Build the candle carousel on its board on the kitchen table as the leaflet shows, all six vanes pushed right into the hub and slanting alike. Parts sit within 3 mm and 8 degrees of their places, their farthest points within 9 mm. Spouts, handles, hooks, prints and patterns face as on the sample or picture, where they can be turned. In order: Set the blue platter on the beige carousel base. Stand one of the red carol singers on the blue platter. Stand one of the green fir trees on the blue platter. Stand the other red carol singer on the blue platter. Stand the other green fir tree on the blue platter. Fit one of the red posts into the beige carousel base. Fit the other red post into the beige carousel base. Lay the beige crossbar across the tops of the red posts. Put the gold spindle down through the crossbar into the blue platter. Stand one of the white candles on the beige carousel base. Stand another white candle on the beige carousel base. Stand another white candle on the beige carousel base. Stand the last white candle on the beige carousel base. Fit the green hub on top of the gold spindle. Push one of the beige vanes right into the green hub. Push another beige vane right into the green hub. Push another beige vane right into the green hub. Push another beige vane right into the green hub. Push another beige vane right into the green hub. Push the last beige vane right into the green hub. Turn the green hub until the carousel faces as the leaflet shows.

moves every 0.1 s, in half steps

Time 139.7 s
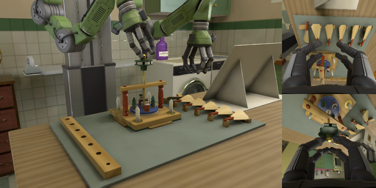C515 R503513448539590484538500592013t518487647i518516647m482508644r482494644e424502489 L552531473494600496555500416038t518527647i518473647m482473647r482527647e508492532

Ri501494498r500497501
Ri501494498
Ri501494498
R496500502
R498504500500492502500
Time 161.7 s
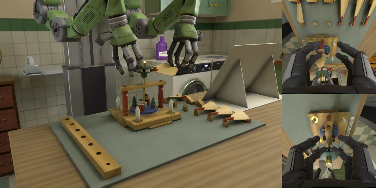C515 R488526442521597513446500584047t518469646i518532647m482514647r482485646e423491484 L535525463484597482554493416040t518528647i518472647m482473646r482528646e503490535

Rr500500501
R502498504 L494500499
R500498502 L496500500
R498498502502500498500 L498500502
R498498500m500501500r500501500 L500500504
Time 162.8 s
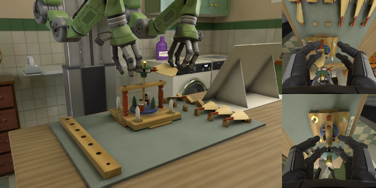C515 R488526442522596514446500584047t518469646i518532647m482516647r482486647e423491484 L535526464484597481555493417040t518528647i518472647m482471647r482528646e503490535

R494498501 L489490537
R494492501 L473486537
R496484500 L458486526
R496472500 L460492506
R496466500 L476498484
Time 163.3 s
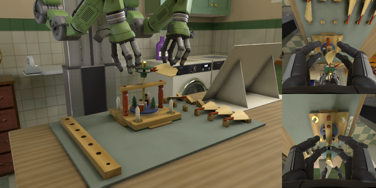C515 R487523442522596514446500584047t518469646i518532647m482515647r482486647e423489484 L528523470484597481555492417040t518528647i518472647m482471647r482528646e498489542

R498470500 L501500470
R500480498 L522500460
R500490500 L533500449
L535498439
L528496429
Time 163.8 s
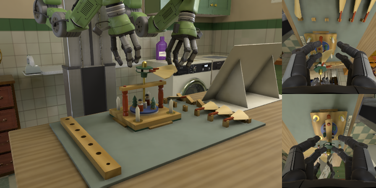C515 R487518441522596514446500584047t518469646i518532647m482515647r482486647e423487483 L533523457483597482554494416040t518528647i518472647m482471647r482528646e505488531

L517496426
L506498429
L496498436
L492498455
R498498502 L494498474
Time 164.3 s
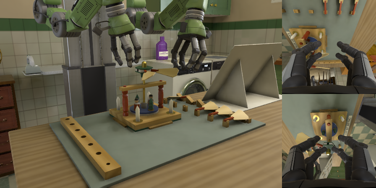C515 R487518441522596514446500584047t518469646i518532647m482515647r482486647e423487484 L535523440483597482554494416040t518528647i518472647m482471647r482528646e511485516

L504494496
L513494515500496498500
L519500534502480498500
L521508550506462495500
L515518559512440495500
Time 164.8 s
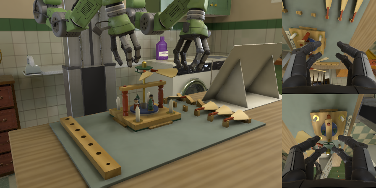C515 R487518441522596514446500584047t518469646i518532647m482515647r482486647e423486484 L539523445488598481566494425040t518528647i518472647m482471647r482528646e510486520

L508528564514424495500
L504534564516418497500
L504534564516418499500
L508534562518418502500
L508534562516418505500
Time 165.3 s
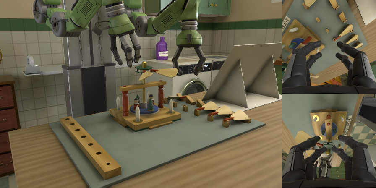C515 R487518441522596514446500584047t518469646i518532647m482515647r482486647e423486483 L541531460500600490599498483040t518528647i518472647m482471647r482528646e503487532

L508534564515418507500
L508534564515418509500
L508534564515418513500
L510534561513418515500
L511532559514418519500
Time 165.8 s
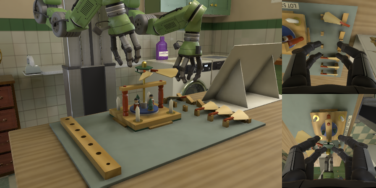C515 R487518441522596514446500584047t518469646i518532647m482515647r482486647e423486483 L544542479491600503577504564040t518528647i518472647m482471647r482528646e502485538

L513532559512420523500
L513532557510422525500
L513532557507422530500
L515532555503422532500
L515534555499426532500
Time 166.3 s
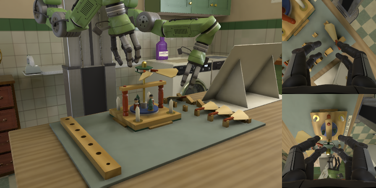C515 R487518441522596514446500584047t518469646i518532647m482515647r482486647e423486483 L547551494464593494510510599040t518528647i518472647m482471647r482528646e507482542

L513532551495434529500
L508530543494444523500
L502528526495464512500
L501524510498486504500
L498514502
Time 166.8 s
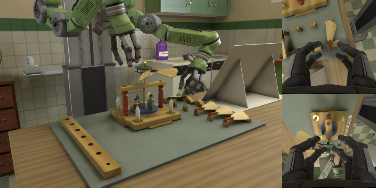C515 R487518442522596514446500584047t518469646i518532647m482515647r482486647e423486483 L549559503455585473466512593040t518528647i518472647m482471647r482528646e508484546

hold
L498500500
hold
hold
hold
L496498500
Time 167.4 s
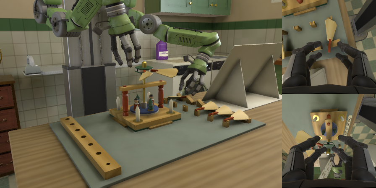C515 R487518441522596514446500584047t518469646i518532647m482515647r482486647e423486483 L549560503455585473466511593040t518528647i518472647m482471647r482528646e508485546

hold
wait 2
Lt500494500i500506500m500507500r500495501
Lt500488500i500512500m500512500r500489501
Lt500495499i500507498m500508498r500493499
Lt500484494i500524491m500524491r500476491
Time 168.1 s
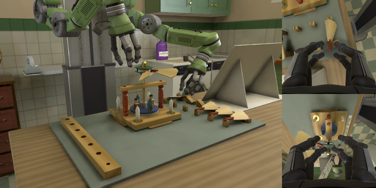C515 R487518441522596514446500584047t518469646i518532647m482515647r482486647e423486483 L549560503455585473466511593023t518519647i518480646m482480647r482520647e508485546

Lt500497500i500503500m500503500r500496500
Lt500490497i500512496m500512496r500487495
Lt500505503i500492504m500492504r500507504
Lt500504502i500494503
L496500500498500500500
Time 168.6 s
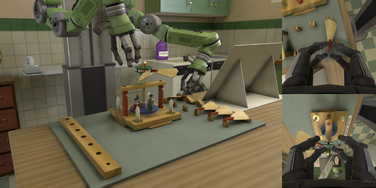C515 R487518441522596514446500584047t518469646i518532647m482515647r482486647e423486483 L549560503455585473466511593013t518515646i518487645m482487646r482513646e508485546

L492504501496500498500m500497501
Re500498500 L490510501494502499500e488516505
Re500496500 L488514497494502499500e488522505
L488516497
L490514497
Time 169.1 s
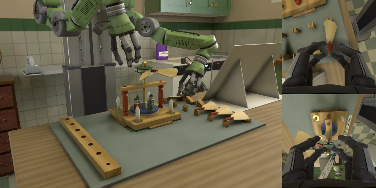C515 R487518441522596514446500584047t518469646i518532647m482515647r482486647e423486483 L547563502455584470467515593017t518517647i518484647m482484647r482516647e506488547

hold
L498502500
L498500500
hold
hold
Lt500495500i500505500m500505500r500495500
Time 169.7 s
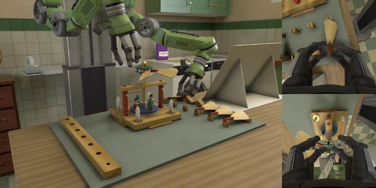C515 R487518441522596514446500584047t518469646i518532647m482515647r482486647e423486483 L547564501455585470467515593017t518517647i518484647m482484647r482516647e505489547

hold
Lt500495500i500506500m500505500r500494500
Lt500495500i500506500m500505500r500494500
Lt500495500i500506500m500505500r500494500
Lt500495500i500506500m500501500r500499500
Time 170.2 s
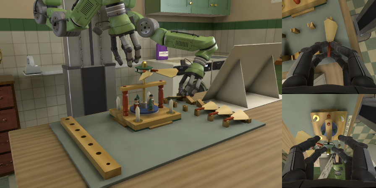C515 R487518441522596514446500584047t518469646i518532647m482515647r482486647e423486483 L547564501455585470467515593001t518509647i518492647m482489647r482510648e505489547

Lt500497499i500505498m500506498r500493497
Lt500488493i500519489m500521489r500478488
Lt500484490i500524485m500527485r500472484
Lt500491495i500513493m500517492r500483492
L498492502t500499500i500502499m500506498r500493498
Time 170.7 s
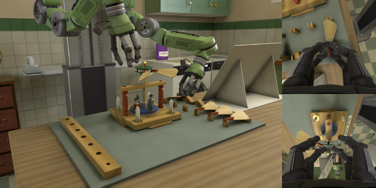C515 R487518441522596514446500584047t518469646i518532647m482515647r482486647e423486483 L546564501455585470467515593000t518506645i518495645m482490647r482508647e505489547

L498480502t500501500i500500499r500494498
L496470498500508498500m500506498
L493460495501522494500
L489464489503544490500t500499499
L484476481505564488500t500487493i500519490m500523488r500476487
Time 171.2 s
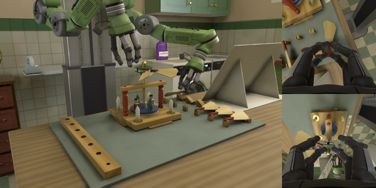C515 R487518441522596514446500584047t518469646i518532647m482515647r482486647e423486483 L545556500455587479485516598000t518508646i518494645m482490647r482509647e505485546

L482486478503576484500t500475484i500534476m500539473r500461472
L480490478500578482500t500473482i500537471m500543468r500457467
L478490482498578482500t500480487i500529480m500536477r500465476
L478488482495578484500t500487492i500520488m500527485r500473485
L478490484495578486500t500494496i500511494m500518491r500481491
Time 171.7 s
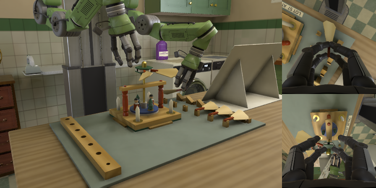C515 R487518441522596514446500584047t518469646i518532647m482515647r482486647e423486484 L541554495466594509556512582000t518506644i518496644m482491646r482508646e504486541

L477492486495578488500t500501499i500501499m500509496r500491496
L477494488497576494500t500503500i500497501m500505498r500494498
L475496490502574498500i500497501
L475498492504572498500
L473498494508570497500t500488494i500516491m500523488r500477487
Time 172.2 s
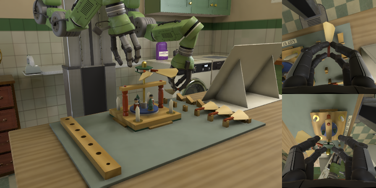C515 R487518441522596514446500584047t518469646i518532647m482515647r482486647e423486484 L535552492486595526597508524000t518510644i518493645m482489647r482509647e500489539

L472498499512568499500t500476486i500532477m500539474r500461473
L472498501514568497500t500472481i500538468m500546464r500455463
L472500501514568495500t500478486i500530477m500539472r500461471e482506506
L470502501513566493500t500485491i500523485m500532481r500468480e481502512
L470502501511566491500t500492495i500514492m500523488r500476487e480506520
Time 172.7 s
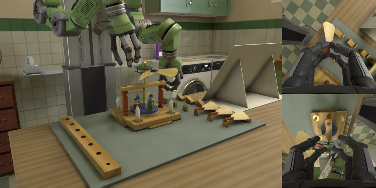C515 R487518441522596514446500584047t518469646i518532647m482515647r482486647e423486484 L528552492512591540592505461000t518506643i518496643m482491646r482508646e496491540

L472502503511568489500t500499499i500504498m500514494r500485494
L474508504509562489500t500505501i500495502m500505498r500494498
L476522504507552491500t500505502i500495502r500494498
L484530503505536493500m500506498
L494528501502516498500t500489494i500516491m500524488r500477487
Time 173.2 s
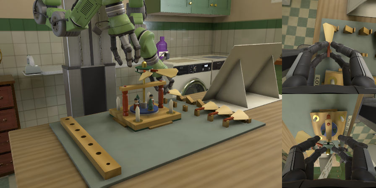C515 R487518441522596514446500584047t518469646i518532647m482515647r482486647e423486483 L523556492540585533560503420004t518511645i518492645m482489647r482509647e492497548

L498520500t500475485i500533477m500539474r500461473
Lt500471481i500537469m500546464r500455463
Lt500479487i500529479m500539472r500461471
Lt500486492i500521487m500532481r500468480
Lt500493495i500512493m500524487r500476487
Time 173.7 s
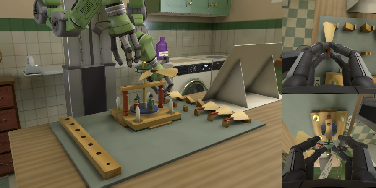C515 R487518441522596514446500584047t518469646i518532647m482515647r482486647e423486483 L523559492540586533559503419000t518506642i518496642m482491646r482508646e492498548

Lt500500499i500503499m500514494r500485494
L500500502t500506502i500494503m500505498r500495498
Li500494503r500494498
hold
Lt500487494i500517490m500525487r500475486
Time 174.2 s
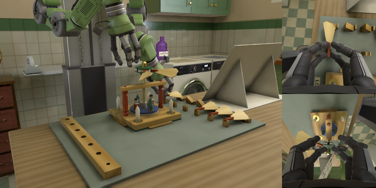C515 R487518441522596514446500584047t518469646i518532647m482515647r482486647e423486483 L523559492540586533559503419005t518512644i518491645m482489647r482509647e492498548

Lt500474485i500534475m500540472r500460471
Lt500471481i500538469m500546464r500455463
Lt500480488i500528480m500539473r500461472
Lt500486493i500520488m500531482r500469481
Lt500493496i500512494m500523488r500477488
Lt500500499i500502500m500513494r500486494
Lt500506502i500494503m500505498r500495498
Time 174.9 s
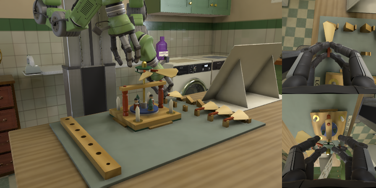C515 R487518441522596514446500584047t518469646i518532647m482515647r482486647e423486483 L523559492540586533559503419000t518507642i518496643m482490646r482508647e492498548

Li500494503r500494498
hold
Lt500487494i500517490m500525487r500475486
Lt500474485i500535475m500540473r500460472
Lt500471481i500538469m500546464r500455463
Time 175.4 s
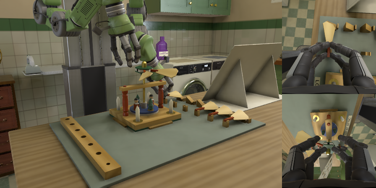C515 R487518441522596514446500584047t518469646i518532647m482515647r482486647e423486483 L523559492540586533559503419000t518507642i518496642m482490646r482508646e492498548

Lt500480488i500528480m500539473r500461473
Lt500486492i500521487m500531481r500469480
Lt500493496i500512494m500523488r500477488
Lt500500499i500503500m500514494r500486494
Lt500506502i500494503m500505498r500495498
Lr500494498
hold
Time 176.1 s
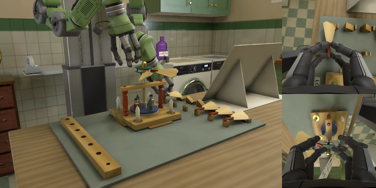C515 R487518441522596514446500584047t518469646i518532647m482515647r482486647e423486483 L523559492540586533559503419003t518511644i518492644m482489647r482509647e492498548

Lt500488495i500516492m500523488r500477488
Lt500475486i500533477m500539474r500461473
Lt500471481i500538469m500546464r500455463
Lt500479487i500529478m500540472r500461471
Lt500486492i500521487m500532481r500468480
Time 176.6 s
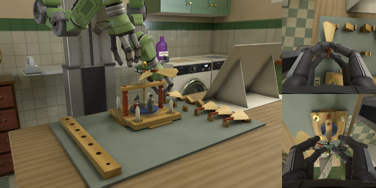C515 R487518441522596514446500584047t518469646i518532647m482515647r482486647e423486483 L523559492540586533559503419000t518506642i518496642m482491646r482508646e492498548

Lt500493496i500513493m500524488r500476487
Lt500499500i500504499m500514494r500485494
Lt500506502i500494503m500505498r500495498
hold
hold
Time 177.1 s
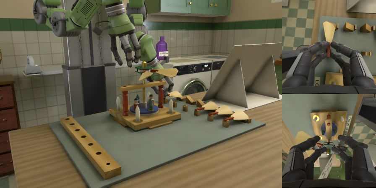C515 R487518441522596514446500584047t518469646i518532647m482515647r482486647e423486483 L523559492540586533559503419004t518511644i518492645m482489647r482509647e492498548

Lt500488494i500516491m500524488r500477487
Lt500475486i500533477m500539474r500461473
Lt500471482i500538469m500546464r500455463
Lt500479487i500529478m500539472r500460471
Lt500486492i500522486m500532480r500468480
Lt500493496i500513493m500523488r500476487
Lt500500499i500504499m500514494r500485494
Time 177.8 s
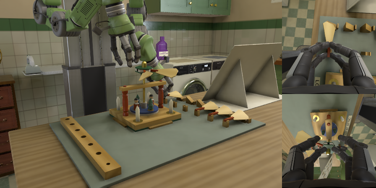C515 R487518441522596514446500584047t518469646i518532647m482515647r482486647e423486483 L523559492540586533559503419000t518506642i518496643m482491646r482508646e492498548

Lt500506502i500495503m500505498r500494498
Li500494503r500494498
L498500502498502498500i500495502
L498506502496506496500t500487494i500517490m500525487r500475486
L498514502496508496500t500474485i500535475m500540472r500460471
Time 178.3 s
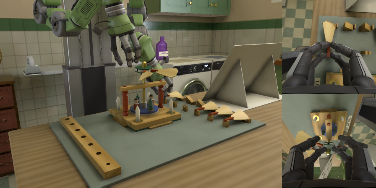C515 R487518441522596514446500584047t518469646i518532647m482515647r482486647e423486483 L523560492542585530557501418000t518507642i518496643m482490647r482508647e492498550

L498518502498506498500t500472482i500537469m500546464r500455463
L498514500t500480488i500528480m500539473r500462473
L498510502t500487492i500520487m500532481r500469481
L500506502t500494496i500512493m500523488r500478488
Lt500501499i500502499m500514494r500487494
